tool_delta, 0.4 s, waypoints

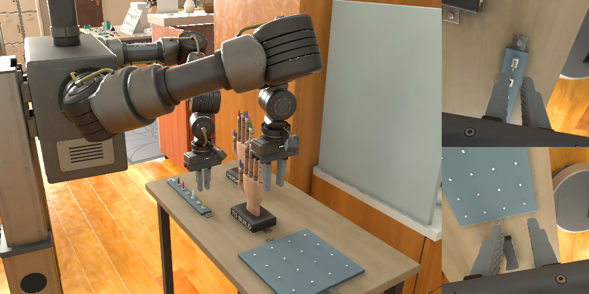R 126 495 947, 0 100 0, -86 0 -52, 30. L -61 653 1229, 0 100 0, -86 0 -51, 15. Base. Camera 749, 0 39 92, 100 1 0

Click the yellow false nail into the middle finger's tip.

R500500500 L500501551500500500500 B500500500
